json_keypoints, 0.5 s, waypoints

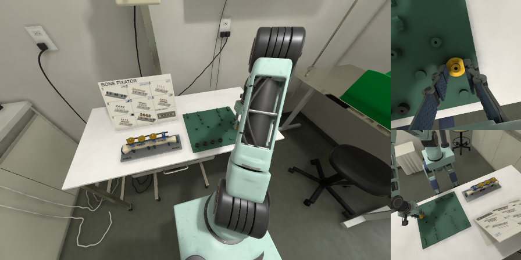R 471 -295 802, 0 -1 -100, -1 -100 1, 32. Base. Camera -6 116 1421, 62 -16 -76, -26 -97 0
{"arm": {"points": [471.1, -294.0, 921.6, 471.5, -269.0, 801.4, 471.2, -320.9, 801.8]}, "base": [0.0, 0.0, 0.000]}

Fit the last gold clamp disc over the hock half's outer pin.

{"arm": {"points": [471.3, -293.4, 920.4, 471.5, -273.8, 800.2, 471.3, -315.7, 800.6]}}
